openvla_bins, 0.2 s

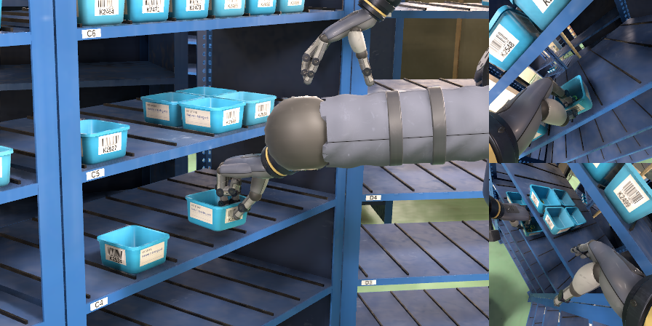R 180 -161 1565, -1 97 24, -99 -5 13, 96, tips 15 -12 123, 21 106 124, 4 106 125, -13 107 122, -28 104 102. L -19 82 1445, -29 87 40, 75 46 -47, 0, tips 15 -37 124, 24 -49 125, 7 -52 125, -11 -42 56, -22 -42 51. Camera 1263, 2 -97 -24

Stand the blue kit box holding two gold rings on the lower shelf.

128 128 128 128 128 128 255 128 128 128 128 128 128 128 128 128 128 128 128 128 128 128 123 131 138 128 128 128 0 128 128 128 128 128 128 128 128 128 128 128 128 128 128 128
